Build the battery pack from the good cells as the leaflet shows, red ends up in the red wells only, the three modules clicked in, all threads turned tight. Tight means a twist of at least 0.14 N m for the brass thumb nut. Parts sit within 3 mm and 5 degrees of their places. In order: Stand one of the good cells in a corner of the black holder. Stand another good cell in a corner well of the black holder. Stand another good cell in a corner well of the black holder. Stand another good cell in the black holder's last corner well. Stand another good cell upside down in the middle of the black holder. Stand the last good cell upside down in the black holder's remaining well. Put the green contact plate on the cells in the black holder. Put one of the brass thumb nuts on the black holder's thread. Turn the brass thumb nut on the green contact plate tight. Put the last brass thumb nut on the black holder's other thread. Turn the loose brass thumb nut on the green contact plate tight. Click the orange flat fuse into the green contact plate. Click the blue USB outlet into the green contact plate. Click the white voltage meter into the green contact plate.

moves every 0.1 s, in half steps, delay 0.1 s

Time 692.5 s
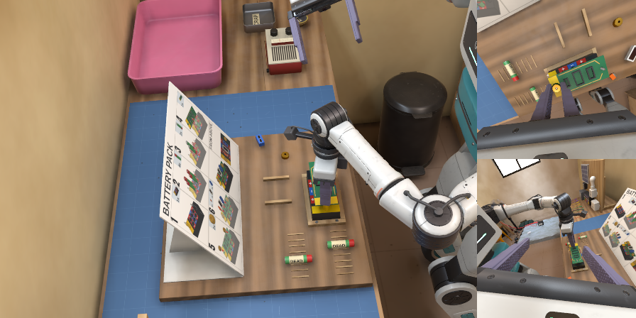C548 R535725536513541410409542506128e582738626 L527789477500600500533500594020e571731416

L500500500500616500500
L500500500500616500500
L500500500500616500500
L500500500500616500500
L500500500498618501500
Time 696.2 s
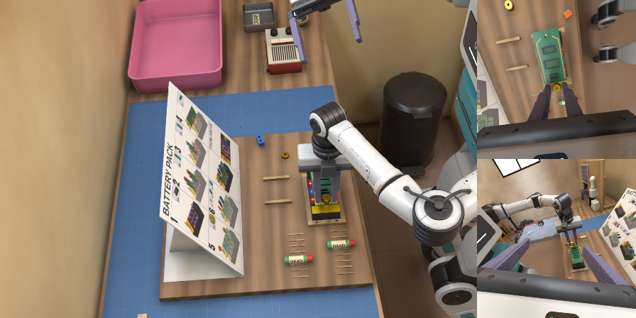C548 R535725536513541410409542506128e582738626 L527789477500600500600500510027e570728415

L500500500500384500500
L500500500500384500500
L500500500500384500500
L500500500500384500500
L500500500500384500500
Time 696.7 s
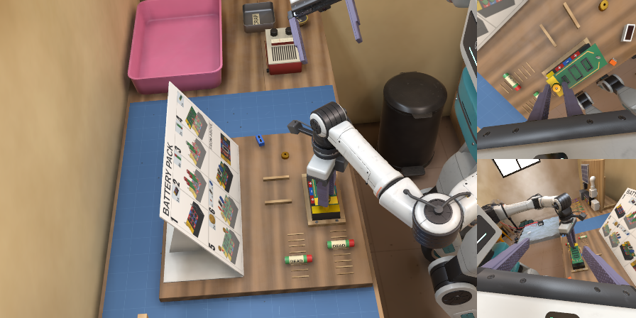C548 R535725536513541410409542506128e582738626 L527789477500600500536500593027e570731416

L500500500500384500500
L500500500500384500500
L500500500500384500500
L500500500500384500500
L500502500500384500500
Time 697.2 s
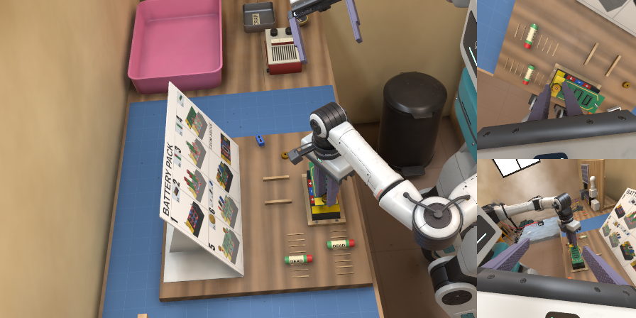C548 R535725536513541410409542506128e582738626 L527789476500600500432500574027e571734416

L500500500500384500500
L500500500500384500500
L501500502500402500500
L500500500499446498500
L500500500
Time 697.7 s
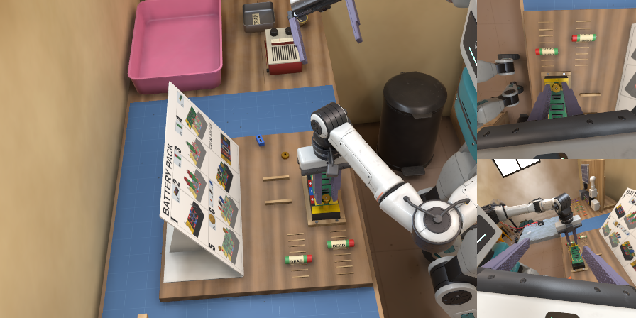C548 R535725536513541410409542506128e582738626 L527789477500600500403500478027e571737417

hold
hold
L500500500500500500472
hold
hold
hold
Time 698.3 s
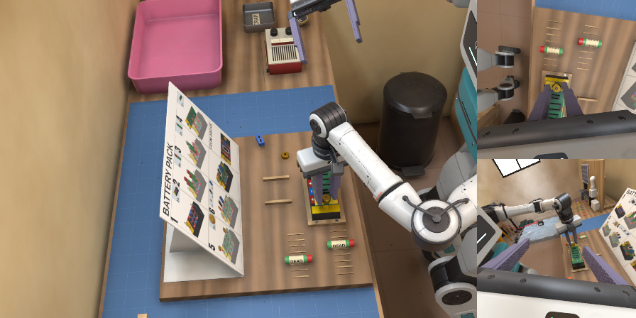C548 R535725536513541410409542506128e582738626 L527789477500600500404500470026e571737418

hold
hold
L500500500500520500500
L500500500500564500500
L500500500500600500500
L500500500500614500500
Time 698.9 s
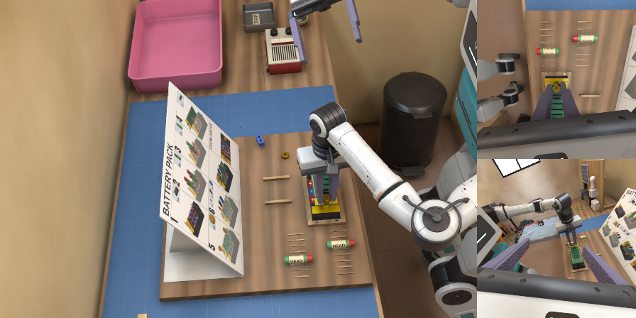C548 R535725536513541410409542506128e582738626 L527789477500600500400500492020e571737417

L500500500500616500500
L500500500500616500500
L500500500500616500500
L500500500500618500500
L500500500500618500500
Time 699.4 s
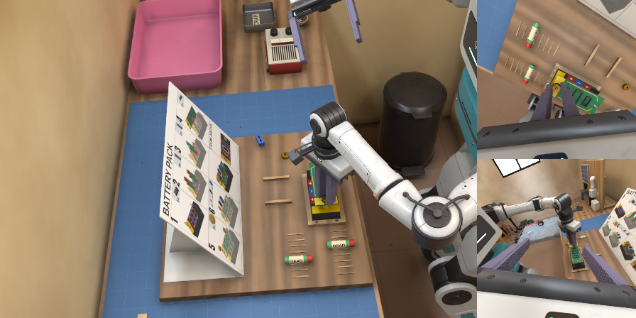C548 R535725536513541410409542506128e582738626 L527790477500600500448500585020e571733416

L500500500500616500500
L500500500500616500500
L500500500500616500500
L500500500500616500500
L500500500500616500500
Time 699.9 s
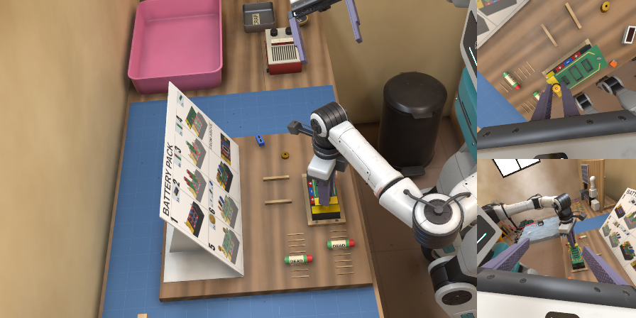C548 R535725536513541410409542506128e582738626 L527790477500600500553500585020e570731416

L500500500500616500500
L500500500500616500500
L500500500500616500500
L500500500500616500500
L500500500500618500500
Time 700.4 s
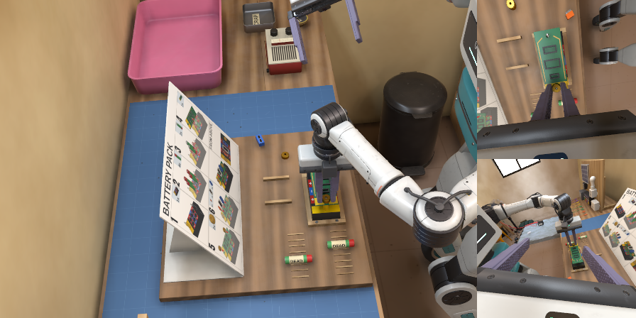C548 R535725536513541410409542506128e582738626 L527790477500600500600500491020e570728415

L500500500500618500500
L500500500500616500500
L500500500500616500500
L500500500500616500500
L500500500498616501500
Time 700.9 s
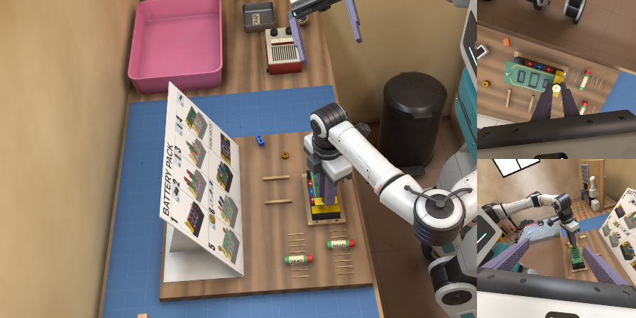C548 R535725536513541410409542506128e582738626 L527790477500600500536500407020e570727415

L500500500498616501500
L500500500500616500500
L500500500500598500500
L500500500500554500500
hold
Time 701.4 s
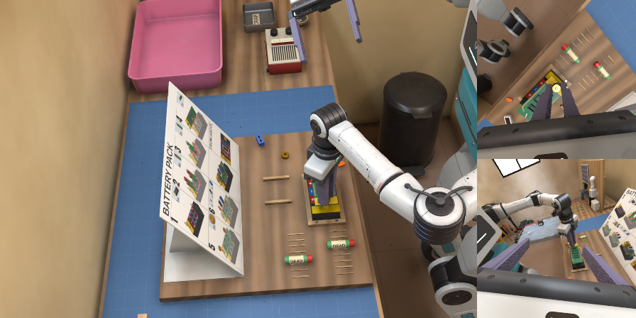C548 R535725536513541410409542506128e582738626 L527790477500600500437500423020e570725415

hold
L500500500500500500510
L500500500500500500508
hold
hold
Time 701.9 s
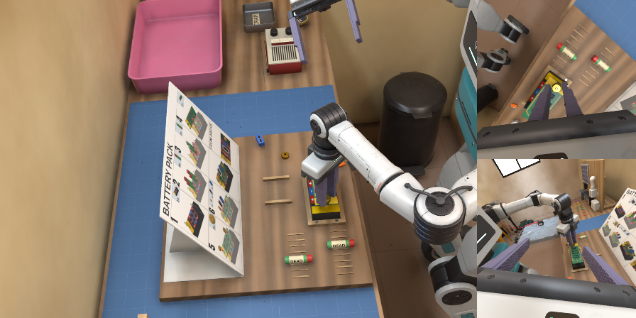C548 R535725536513541410409542506128e582738626 L527790477500600500431500428030e570725415

L500500500500496500500
L500500500500460500500
L500500500500414500500
L500500500500390500500
L500500500500384500500
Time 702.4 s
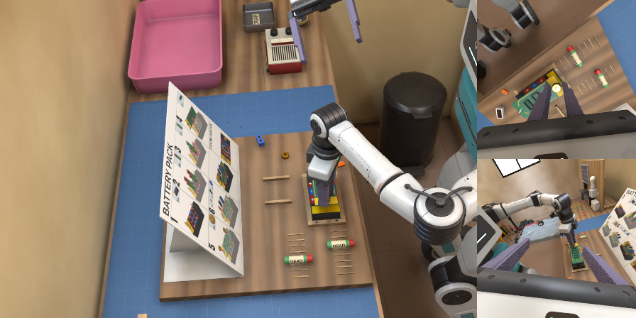C548 R535725536513541410409542506128e582738626 L527790476500600500468500405028e570726415

L500500500500382500500
L500500500500384500500
L500500500500384500500
L500500500500384500500
L500500500500384500500
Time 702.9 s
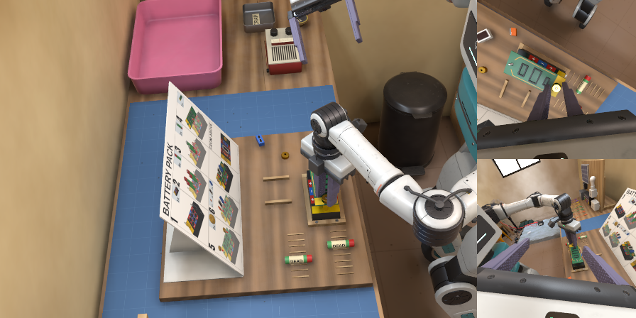C548 R535725536513541410409542506128e582738626 L527790476500600500571500429028e570727415

L500500500502384499500
L500500500502384499500
L500500500500382500500e500500500
L500500500500382500500
L500500500500384500500
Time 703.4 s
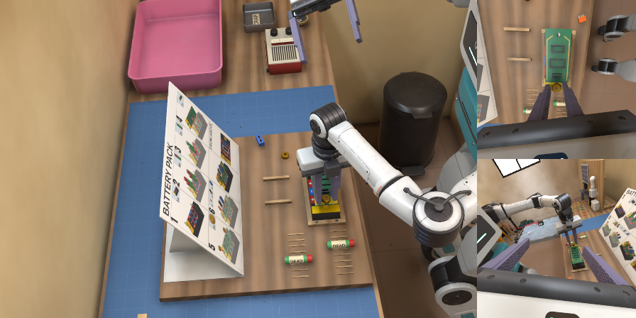C548 R535725536513541410409542506128e582738626 L527790477500600500595500532028e570729415

L500500500500384500500
L500500500500384500500
L500500500500384500500
L500500500500384500500
L500500500500384500500
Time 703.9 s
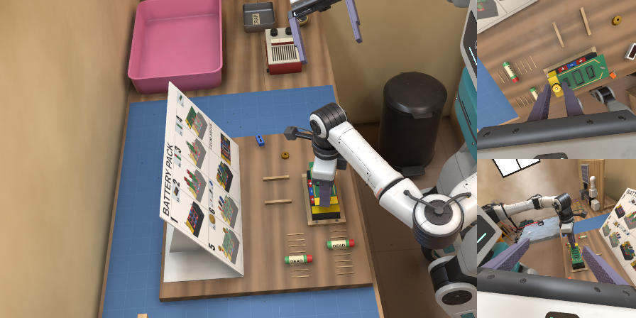C548 R535725536513541410409542506128e582738626 L527789477500600500514500599028e571731415

L500500500500384500500
L500500500500384500500
L500500500499384498500
L500500500499384498500
L500502500500384500500
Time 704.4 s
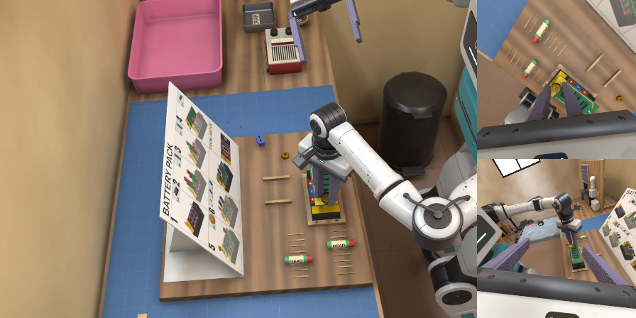C548 R535725536513541410409542506128e582738626 L527789477500600500418500557028e571734416

L500500500500384500500
L502500499500386500500
L500500500500422500500
hold
L500500500499496498500
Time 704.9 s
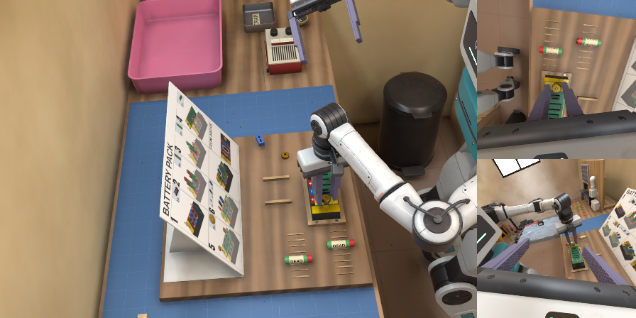C548 R535725536513541410409542506128e582738626 L527790476500600500404500471028e571737417

hold
L500500500500500500472
hold
hold
hold
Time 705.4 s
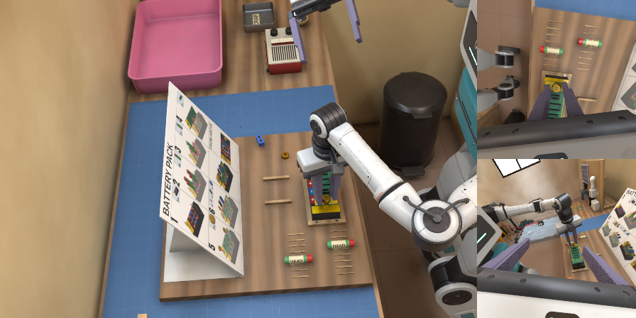C548 R535725536513541410409542506128e582738626 L527790476500600500404500470028e571737417

hold
hold
L500500500500504500500
L500500500500540500500
L500500500500586500500
L500500500500610500500
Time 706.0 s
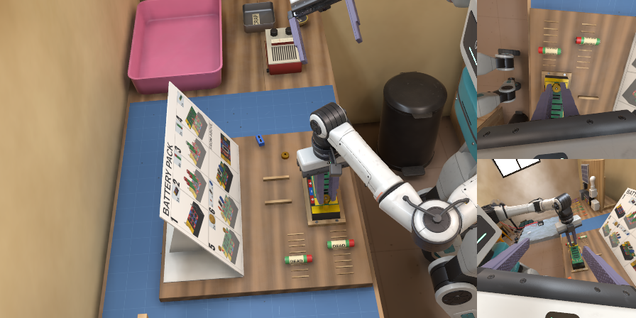C548 R535725536513541410409542506128e582738626 L527790476500600500401500483019e571737417

L500500500500616500500
L501500502500616500500
L501500502500616500500
L500500500500616500500
L500500500500616500500
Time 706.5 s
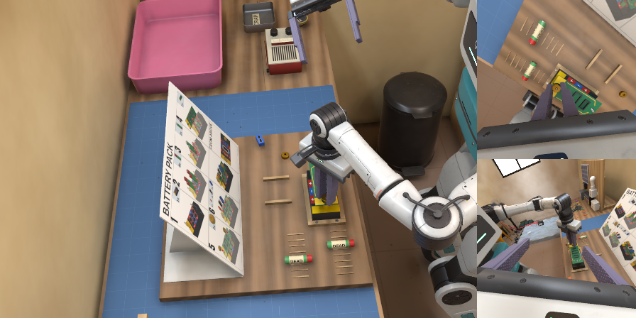C548 R535725536513541410409542506128e582738626 L527790477500600500438500579019e571733416

L500500500500616500500
L500500500500616500500
L500500500500616500500
L500500500500616500500
L500500500500618500500
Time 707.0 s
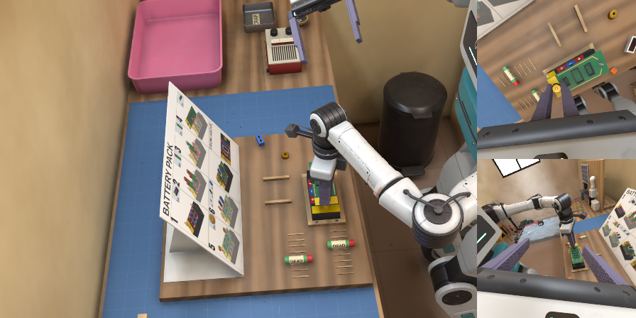C548 R535725536513541410409542506128e582738626 L527790477500600500543500590019e570731416

L500500500500618500500
L500500500500616500500
L500500500500616500500
L500500500500616500500
L500500500500616500500
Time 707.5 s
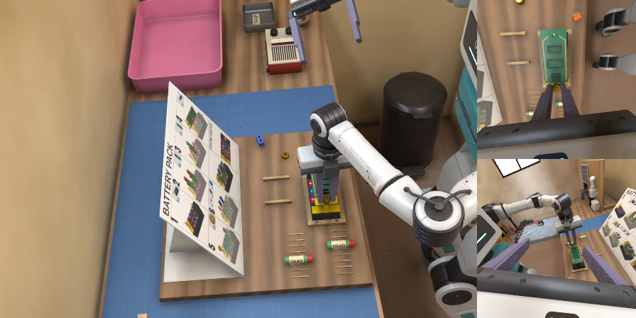C548 R535725536513541410409542506128e582738626 L527790477500600500600500501019e570728415

L500500500500616500500
L500500500500616500500
L500500500500616500500
L500500500500616500500
L500500500500616500500
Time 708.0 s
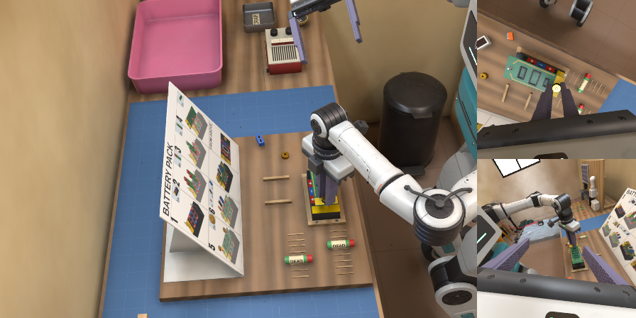C548 R535725536513541410409542506128e582738626 L527790477500600500546500411019e570727415

L500500500500616500500
L500500500500616500500
L500500500500614500500
L500500500500578500500
L500500500500530500500
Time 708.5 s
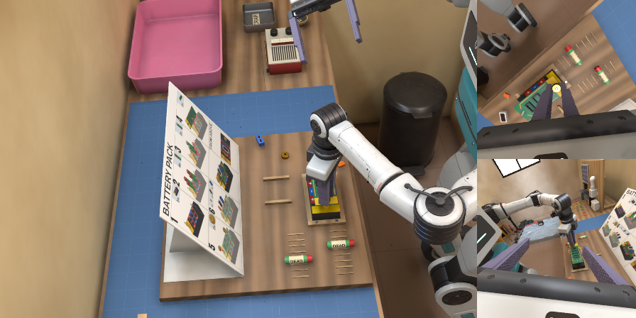C548 R535725536513541410409542506128e582738626 L527790476500600500442500419019e570725415

hold
hold
L500500500500500500510
L500500500500500500509
hold
hold
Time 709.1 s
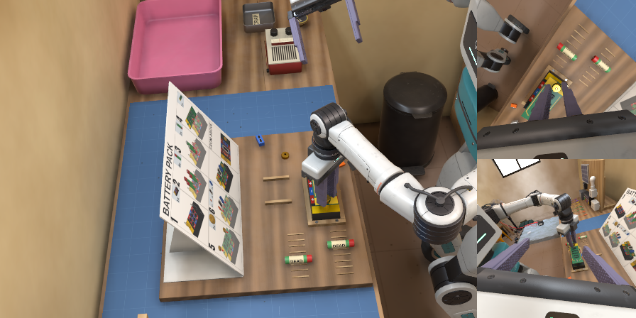C548 R535725536513541410409542506128e582738626 L527790476500600500432500427029e570725415

L500500500500482500500
L500500500500436500500
L500500500500398500500
L500500500500386500500
L500500500500384500500
